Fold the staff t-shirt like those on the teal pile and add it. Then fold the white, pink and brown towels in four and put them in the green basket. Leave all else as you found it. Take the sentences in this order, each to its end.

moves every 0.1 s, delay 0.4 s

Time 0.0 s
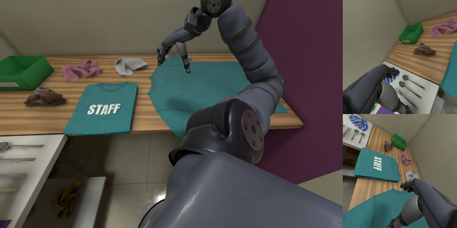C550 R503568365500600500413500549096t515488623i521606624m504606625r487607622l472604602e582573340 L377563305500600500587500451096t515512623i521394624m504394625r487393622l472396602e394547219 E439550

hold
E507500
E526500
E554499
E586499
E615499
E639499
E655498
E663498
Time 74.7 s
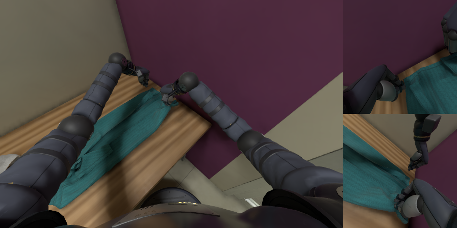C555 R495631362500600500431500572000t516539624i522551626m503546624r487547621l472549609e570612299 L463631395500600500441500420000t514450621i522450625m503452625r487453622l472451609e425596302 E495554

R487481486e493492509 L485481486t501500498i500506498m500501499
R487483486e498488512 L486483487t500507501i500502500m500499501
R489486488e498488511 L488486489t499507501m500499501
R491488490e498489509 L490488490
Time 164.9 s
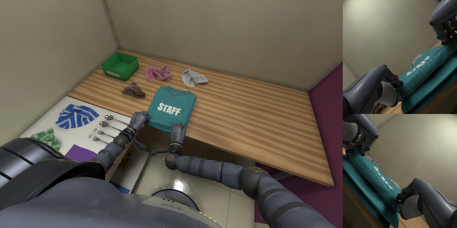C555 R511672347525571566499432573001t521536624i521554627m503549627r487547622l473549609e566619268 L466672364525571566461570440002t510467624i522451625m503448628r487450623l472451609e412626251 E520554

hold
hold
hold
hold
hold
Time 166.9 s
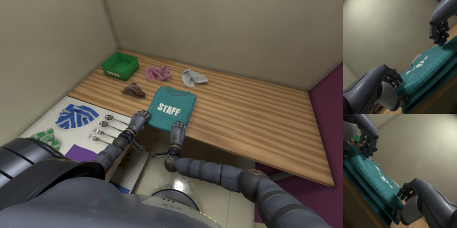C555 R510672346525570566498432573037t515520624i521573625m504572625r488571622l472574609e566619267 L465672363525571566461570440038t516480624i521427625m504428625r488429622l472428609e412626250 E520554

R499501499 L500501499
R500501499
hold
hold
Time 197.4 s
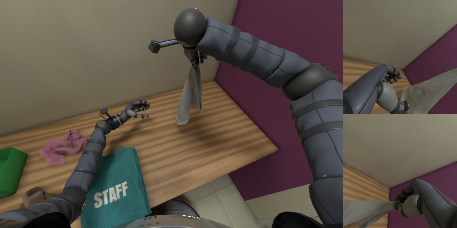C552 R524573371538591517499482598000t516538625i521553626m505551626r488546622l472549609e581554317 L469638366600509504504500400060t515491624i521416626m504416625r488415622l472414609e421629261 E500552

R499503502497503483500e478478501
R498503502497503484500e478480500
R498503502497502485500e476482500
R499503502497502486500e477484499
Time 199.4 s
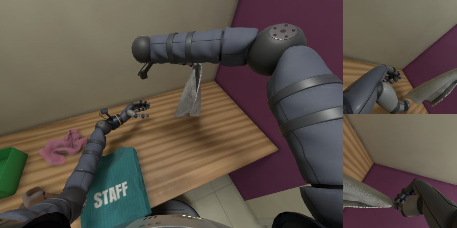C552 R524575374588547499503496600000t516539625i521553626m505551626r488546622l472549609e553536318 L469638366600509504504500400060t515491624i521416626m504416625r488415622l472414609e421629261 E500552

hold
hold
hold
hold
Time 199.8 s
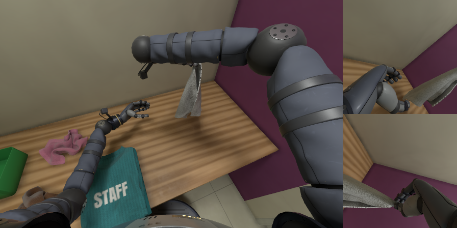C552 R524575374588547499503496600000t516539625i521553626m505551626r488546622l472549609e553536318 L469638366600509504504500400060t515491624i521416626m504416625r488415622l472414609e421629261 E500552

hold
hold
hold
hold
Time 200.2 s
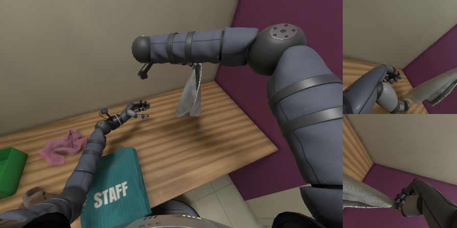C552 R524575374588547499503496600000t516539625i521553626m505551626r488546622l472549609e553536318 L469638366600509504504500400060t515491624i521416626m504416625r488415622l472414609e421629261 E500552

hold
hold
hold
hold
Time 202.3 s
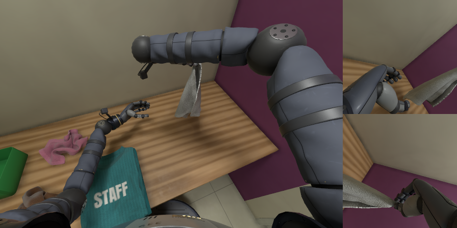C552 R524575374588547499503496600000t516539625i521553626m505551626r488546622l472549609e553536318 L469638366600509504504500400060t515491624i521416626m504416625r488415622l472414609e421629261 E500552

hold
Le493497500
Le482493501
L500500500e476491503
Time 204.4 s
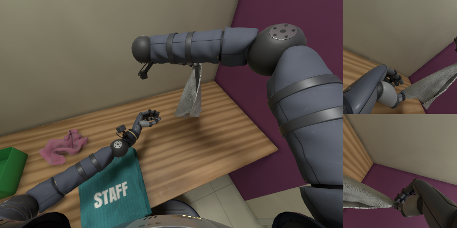C552 R524575374588547499503496600000t516539625i521553626m505551626r488546622l472549609e553536318 L488633349591513539539500408019t516467623i521436625m504431625r488430622l472428609e396617257 E500552

L533501500500492500500
L533501501500493500500
L531501502500494500500
L528501503500495500500
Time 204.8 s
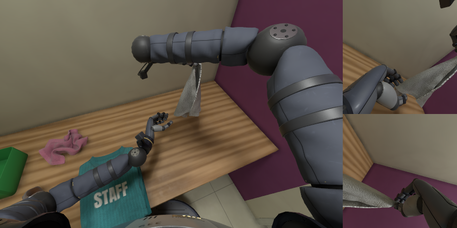C552 R524575374588547499503496600000t516539625i521553626m505551626r488546622l472549609e553536319 L501632347584514552553500415030t514476624i521431625m504430625r488430622l472428609e409625258 E500552

L524501504500495500500
L517501503500496500500
L508501501
hold
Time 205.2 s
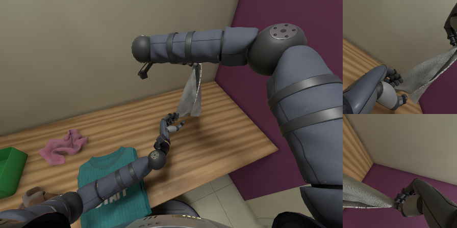C552 R524575374588547499503496600000t516539625i521553626m505551626r488546622l472549609e553536318 L514633348578514561561500421030t514476624i521431625m504430625r488430622l472428609e425631259 E500552

L499500500
hold
hold
hold
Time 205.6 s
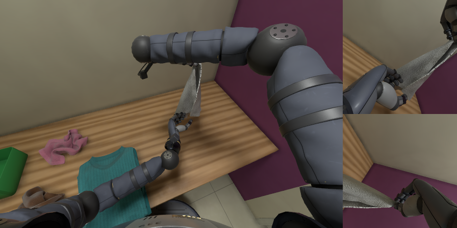C552 R524575374588547499503496600000t516539625i521553626m505551626r488546622l472549609e552536318 L520633349576514564565500424030t514476624i521431625m504430625r488430622l472428609e431632260 E500552

hold
hold
L503501503
L506502507
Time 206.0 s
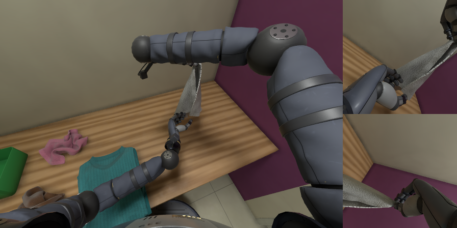C552 R524575374588547499503496600000t516539625i521553626m505551626r488546622l472549609e553536318 L520633349576514564565500424030t514476624i521431625m504430625r488430622l472428609e431632260 E500552

L509503510
L511505512
L512504512
L511503512
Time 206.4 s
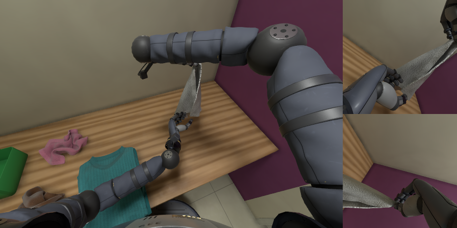C552 R524575374588547499503496600000t516539625i521553626m505551626r488546622l472549609e553536318 L521633350576514564564500424030t514476624i521431625m504430625r488430622l472428609e432632260 E500552

L509503510
L507503508
L504502504
hold
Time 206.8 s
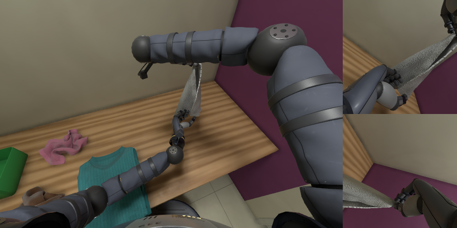C552 R524575374588547499503496600000t516539625i521553626m505551626r488546622l472549609e553536318 L525634355576514564564500424030t514476624i521431625m504430625r488430622l472428609e437632264 E500552

hold
hold
L500500500
hold
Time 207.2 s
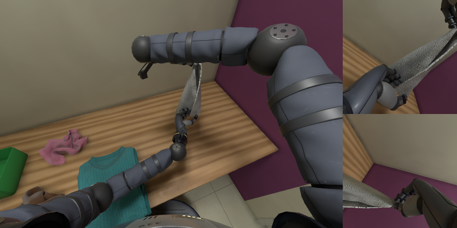C552 R524575374588547499503496600000t516539625i521553626m505551626r488546622l472549609e553536318 L528635358576514564565500424030t514476624i521431625m504430625r488430622l472428609e441631266 E500552

Lt501496500i500504500m500504500r500505500l500505500
hold
Li500505500m500505500r500505500l500505500
Lt500497500i500505500m500505500r500505500l500505500
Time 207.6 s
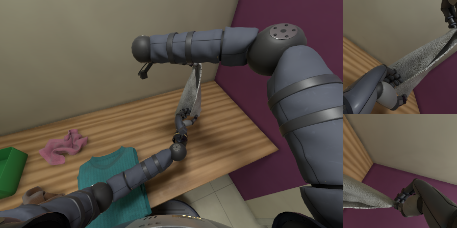C552 R524575374588547499503496600000t516539625i521553626m505551626r488546622l472549609e553536318 L528635358576514564565500424030t514476624i521431625m504430625r488430622l472428609e441631266 E500552

Lt500497500i500505500m500505500r500505500l500505500
Li500505500m500505500r500505500l501505500
Lt500497500i500505500m500505500r500506500l501505500
Lt500497500i500505500m500505500r500506500l500505500
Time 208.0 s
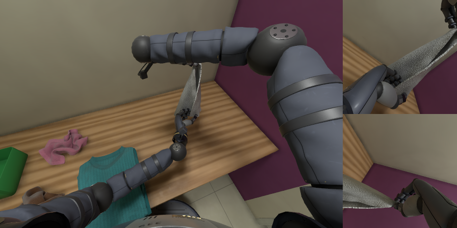C552 R524575374588547499503496600000t516539625i521553626m505551626r488546622l472549609e553536318 L528635358576514564565500424020t515472624i521436625m504436625r488436622l472434609e441631266 E500552

Lt500497500i500505500m500505500r500506500l500505500
Lt500496500i500505500m500505500r500506500l500505500
Lt500496500i500505500m500505500r500506500l500505500
Lt500496500i500506500m500505500r500506500l500505500
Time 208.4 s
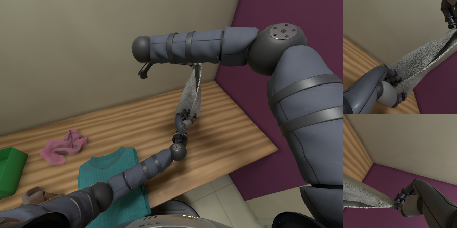C552 R524575374588547499503496600000t516539625i521553626m505551626r488546622l472549609e553536318 L528635358576514564565500424011t515468624i521442625m504442625r488444622l473440609e441631266 E500552

Lt500496500i500506499m500505500l500505500
Lt500495500i500506499m500506500l500505500
Lt500493499
Lt500489497i499507498m501504498
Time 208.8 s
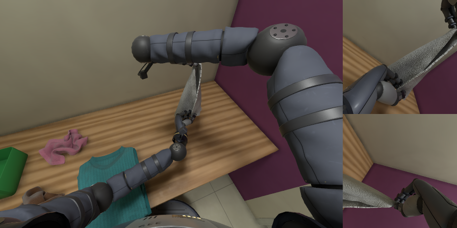C552 R524575374588547499503496600000t516539625i521553626m505551626r488546622l472549609e553536318 L528635358576514564565500424002t515465624i521447626m504448626r487451622l472447609e441631266 E500552

Lt502472489i498515494m501509495
Lt504459479i497522489m502512492
Lt505457476i497524487m502513492
Lt505458477
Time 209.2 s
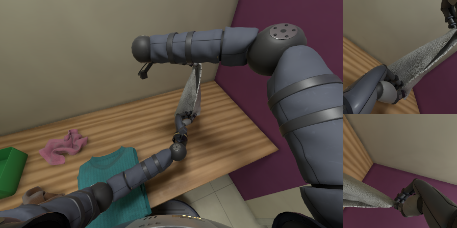C552 R524575374588547499503496600000t516539625i521553626m505551626r488546622l472549609e553536318 L528635358576514564565500424000t516466625i521450626m504451627r488453622l472451609e441631266 E500552

Lm503509495
hold
Li496526487
hold
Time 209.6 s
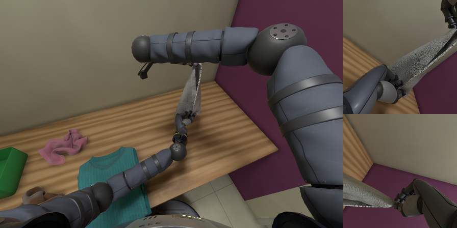C552 R524575374588547499503496600000t516539625i521553626m505551626r488546622l472549609e553536318 L528635358576514564564500424000t516462625i522448626m503454624r488453622l472452609e441631266 E500552

hold
hold
hold
hold
hold
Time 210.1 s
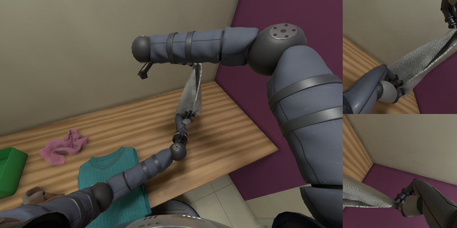C552 R524575374588547499503496600000t516539625i521553626m505551626r488546622l472549609e553536318 L528635358576514564565500424000t517462625i522448626m503455624r488453622l472452609e441631266 E500552

hold
hold
hold
hold
R501501499501500501500 L499500500500503500500
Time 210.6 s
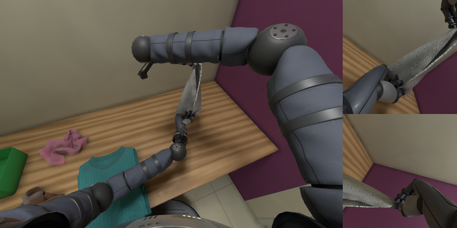C552 R524575374588547499503496600000t516539625i521553626m505551626r488546622l472549609e553536318 L528635358576514564565500424000t517462625i522448626m503455624r488453622l472452609e441631266 E500552

R502500499501500502500 L498500500501507499500
R502500499501500503500e505495499 L497500500501508498500
R502500499501500503500e504491498 L496500501500508497500
R503500498501500503500e505491498 L496500501500509497500
R503500498501500504500e506494499 L496499501501510498500
R503500498501500505500e508496499 L496499501501511498500
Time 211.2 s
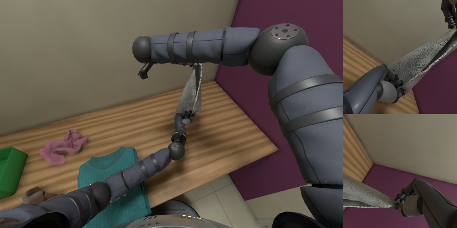C552 R524575374587549500503495600000t516539625i521553626m505551626r488546622l472549609e554535318 L527635358580513559560500420000t517462625i522448626m503455624r488453622l472452609e437631267 E500552

R504500498501500505500 L496499501501512497500e481492509
R505501498501501505500 L495499501501512497500
R504501498502501505500 L495499502501512497500
R505501497502500505500 L494498502501513496500
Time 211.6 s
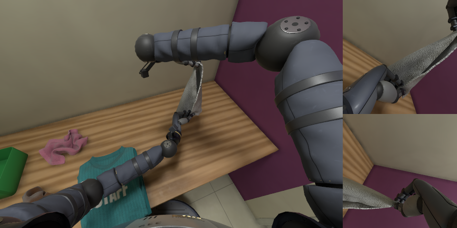C552 R525575373585553501503494600000t516539625i521553626m505551626r488546622l472549609e557532318 L526635358587509548548498412000t517462625i522448626m503455624r488453622l472452609e430629270 E500552

R505500497502500505500 L496496502502514496500
R505501497501500504500 L500493501502513496500e525517473
R504501498501500504500 L497500501500509498500e542523461
R505501498501500503500 L493506500499507499500
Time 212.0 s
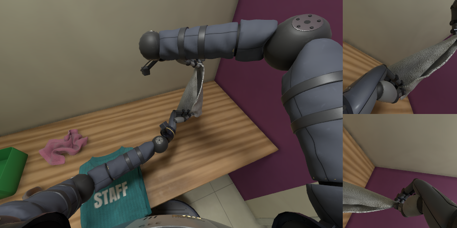C552 R527575372580560502504492600000t516539625i521553626m505551626r488546622l472549609e562532317 L525634358595504531531498405000t517462625i522449626m503455624r488453622l472452609e424626272 E500552

R505500497501500504500 L493503501500509498500
R504501497501500505500 L493498502501513496500
R506502498502501506500 L493497503501515496500
R507502497502501507500e514497497 L493496503502516496500
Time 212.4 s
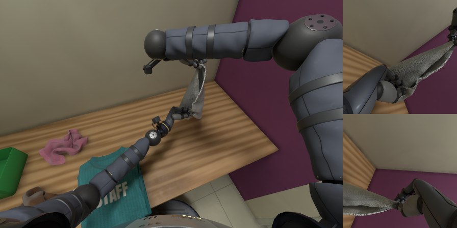C552 R529576371577564503504490599000t516539625i521553626m505551626r488546622l472549609e565532317 L524632358599499516516498401000t516462625i522449626m503455624r488453622l472452609e433632262 E500552

R509502496502500507500e515492495 L493495503502515497500
R509501495502500507500e515493495 L492495501502513500500
R509502495502500507500e518496495 L491495501502508505500
R509502496503500508500e519499495 L491494500503502510500
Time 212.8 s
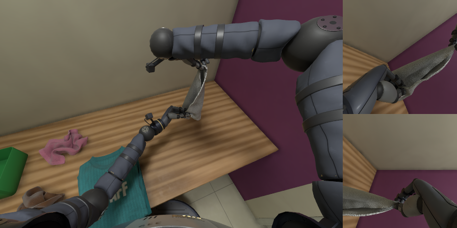C552 R531576370572569504506488599000t516539625i521553626m505551626r488546622l472549609e570533317 L521632358600495499499498400000t516462625i522449626m503455624r488453622l472452609e438632262 E500552

R511503496503500508500 L490493500504499513500
R512503495502501508500 L489492500504498514500e472493504
R513504495502501509500 L489490500504497515500
R513504494502500509500 L489491500505497515500
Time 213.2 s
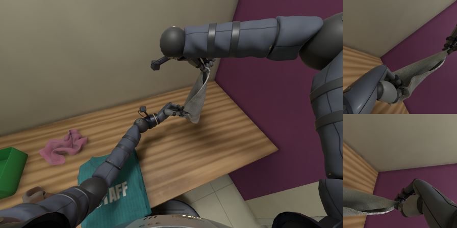C552 R534577369564576506507486599000t516539625i521553626m505551626r488546622l472549609e577530315 L517630358598496481481501402000t516461625i522449626m503455624r488453622l472452609e435629270 E500552

R512504494503500508500 L489491500505497514500
R511505494503500508500 L490490500504497514500
R511506494502500509500 L491489500504497514500
R510506495502500509500 L491490501504498514500
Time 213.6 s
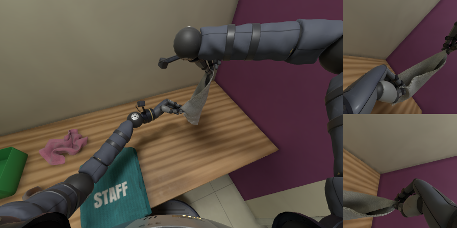C552 R539579367553584509510483598000t516539624i521553626m505551626r488546622l472549609e589532311 L512627358597520485484503401000t517461625i522449626m503455624r488453622l472452609e419624274 E500552

R510506495503500508500 L492490501504498514500
R510507495503501508500 L492489501504497514500
R510508494502501508500 L493488501504497514500
R509508494502500508500 L493489501504497513500
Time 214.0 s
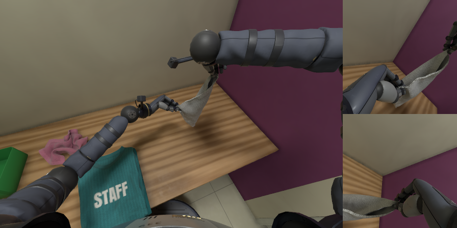C552 R544581364542590513512480597000t515539624i521553626m505551626r488546622l472549609e599535307 L508623359591540491487507401000t517461625i522449626m503455624r488453622l472452609e411618277 E500552

R508508494502500507500 L494489501504498513500
R508509495502500507500 L495488500504498513500
R507509495502500507500 L495488500504498513500
R506508494502500507500 L496489501504497512500
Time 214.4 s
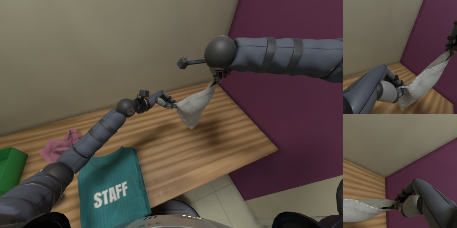C552 R548584362531594516515478596000t515539624i521553626m505551626r488546622l472549609e607539303 L504619359581558497489510401000t517461625i522449626m503455624r488453622l472452609e410616279 E500552

R504508494503500508500 L497489501504497512500
R504509495503500508500 L498489500503498512500
R503509495502500507500 L499489500503498512500
R503508495502500507500 L499489500503498512500
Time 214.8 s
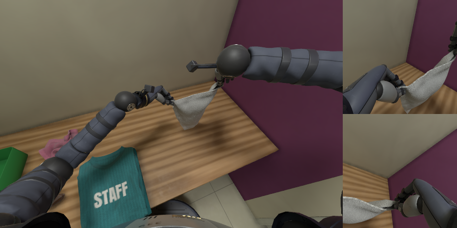C552 R550587360522596519517477596000t515539624i521553626m505551626r488546622l472549609e611542299 L501615360570571503490514401000t517461624i522449626m503455624r488453622l472452609e410614283 E500552

R503508495502501506500 L499489501503498512500
R503508495502501506500 L499490500503498511500
R502508495502500506500 L500490500503498510500
R502508496502500506500 L500491500503498510500
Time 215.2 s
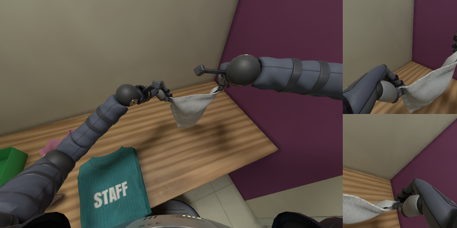C552 R551591358510597523520475595000t515539624i521553626m505551626r488546622l472549609e618547293 L499610361554583510492518402000t517461624i522449626m503455624r488453622l472452609e412609290 E500552

R502508496501500506500 L500491500503498509500
R503507497501500505500 L500492500503499508500
R502507497501500505500 L500492500502499508500
R501507497502500504500 L500492501502498508500
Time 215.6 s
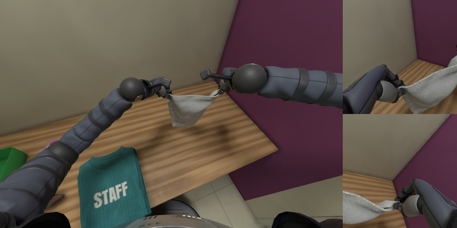C552 R552595356502597526523474594000t515539624i521553626m505551626r488546622l472549609e622550289 L499606361540590516492521403000t517461624i522449626m503455624r488453622l472452609e415605295 E500552

R501506497502500504500 L500493501502498507500
R502506497501500504500 L501494500502499506500
R502505498 L501495500501499505500
R501503499500500501500
